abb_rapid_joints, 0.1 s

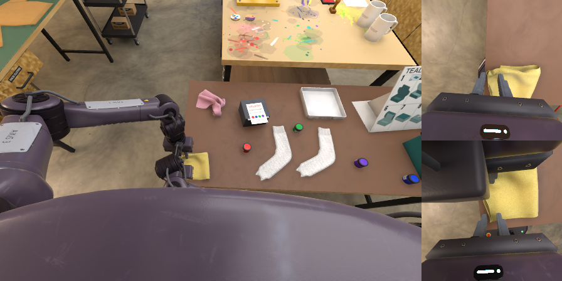R joints 10 -7 -74 79 46 -87 29, 306 132 29, 15 -4 -99, -1 -100 4, 21. L joints 65 34 -102 90 -66 -14 -37, 392 143 28, -12 -4 -99, 0 -100 4, 27. Torso joints 827. Base. Camera 118 6 738, 45 2 -89, 5 -100 0
T_ROB_R: MoveAbsJ [9.7,-6.8,-74.4,79.3,45.9,-87.4,28.6], vmax, fine, tool0;
T_ROB_R: g_MoveTo 21.1;
T_ROB_L: MoveAbsJ [65.0,34.5,-101.9,89.5,-65.9,-13.5,-36.9], vmax, fine, tool0;
T_ROB_L: g_MoveTo 27.0;
Set_torso [827.4];
Set_base [0.0,0.0,0.0];

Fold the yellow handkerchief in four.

T_ROB_R: MoveAbsJ [9.0,-6.4,-73.1,78.8,40.4,-86.0,32.9], vmax, fine, tool0;
T_ROB_L: MoveAbsJ [64.2,33.9,-102.2,88.2,-64.9,-13.7,-37.7], vmax, fine, tool0;
Set_base [0.0,-0.1,0.0];
